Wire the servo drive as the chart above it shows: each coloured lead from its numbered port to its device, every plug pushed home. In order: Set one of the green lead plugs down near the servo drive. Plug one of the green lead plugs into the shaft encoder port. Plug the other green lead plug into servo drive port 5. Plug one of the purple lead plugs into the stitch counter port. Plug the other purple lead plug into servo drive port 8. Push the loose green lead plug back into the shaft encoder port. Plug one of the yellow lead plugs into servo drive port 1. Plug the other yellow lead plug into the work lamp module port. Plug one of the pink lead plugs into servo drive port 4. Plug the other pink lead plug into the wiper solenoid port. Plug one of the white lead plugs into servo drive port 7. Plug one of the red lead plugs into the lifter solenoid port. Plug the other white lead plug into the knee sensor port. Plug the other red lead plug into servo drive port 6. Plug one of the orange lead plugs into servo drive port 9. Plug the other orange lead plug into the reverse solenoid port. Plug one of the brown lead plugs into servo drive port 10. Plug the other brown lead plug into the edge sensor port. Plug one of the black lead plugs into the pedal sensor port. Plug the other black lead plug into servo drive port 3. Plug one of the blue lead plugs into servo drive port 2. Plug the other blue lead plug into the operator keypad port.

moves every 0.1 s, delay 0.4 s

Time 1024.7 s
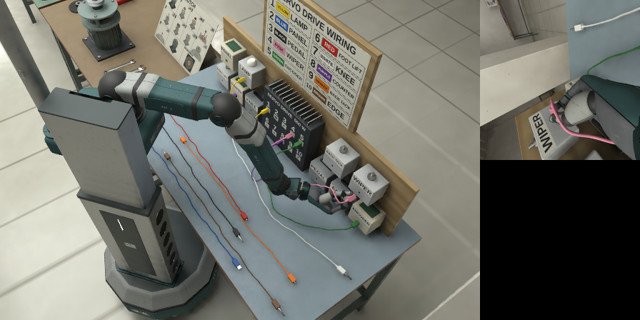C553 R587793429586449497545577455004t513533626i515558627m507545563e487723461

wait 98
R502501501500500500500
R504501502
R505501503500499500500
R504500504
R504500503
R504500502
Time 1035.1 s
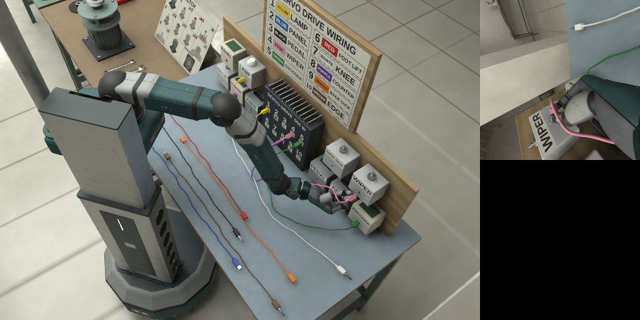C553 R588793430586449497545577455004t513533626i515558627m507545563e487723461

R503500502
Rt502515496i502486496
R502500501500500500500t502517495i503484495
R502500502t502518495i503483494
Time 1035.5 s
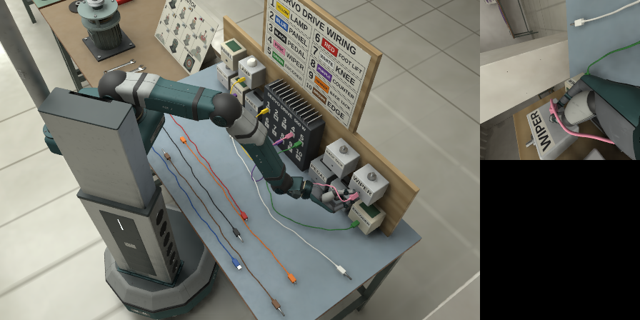C553 R590793431586448498546577456004t514532626i516558627m507545563e487724462

Rt502520494i503481493
Rt502522493i503480492m500500499
Rt502523492i504478492
hold
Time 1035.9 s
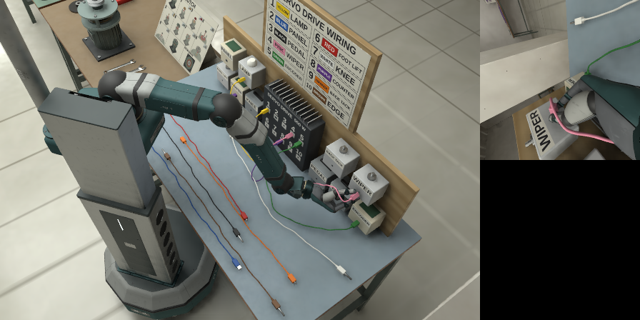C553 R590793431586448498546577456004t515532626i516558627m507545563e487725462

hold
hold
hold
Rt503530488i505471487m500500501
